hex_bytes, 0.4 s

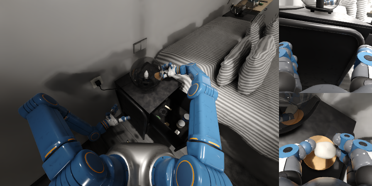R 191 585 658, -79 47 40, 33 -22 92, 33, tips 0 -29 116, 15 22 116, -16 31 118. L -131 681 332, 72 7 69, 69 -19 -70, 115, tips 0 72 116, 15 -71 117, -15 -71 117. Camera 873, 0 80 60, 100 0 0

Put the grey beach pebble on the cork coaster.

8027FF815800800800D7A800800800800800800816808801800800800800800800000800800800800800800800800800
